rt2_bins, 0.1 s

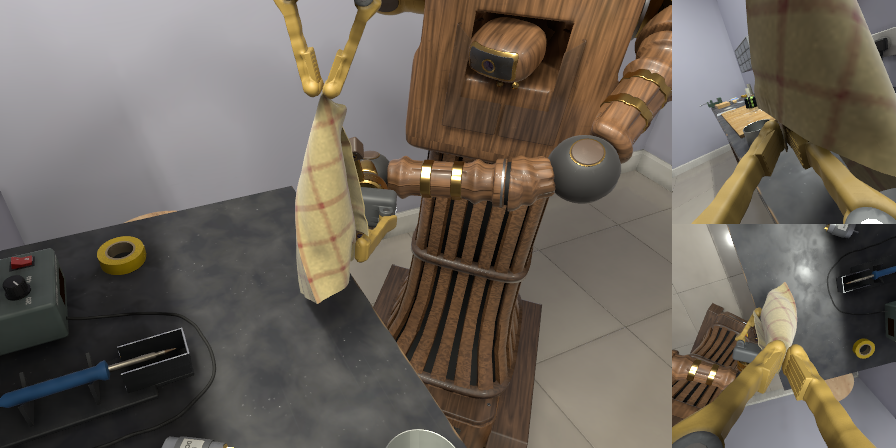R 562 -153 1063, 10 0 -99, 25 -97 2, 0. L 542 -119 854, 97 21 14, 21 -98 0, 1. Camera 997 23 1261, -74 -27 -62, -36 93 2

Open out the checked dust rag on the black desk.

0 128 128 128 128 128 128 248 128 128 128 128 128 128 255
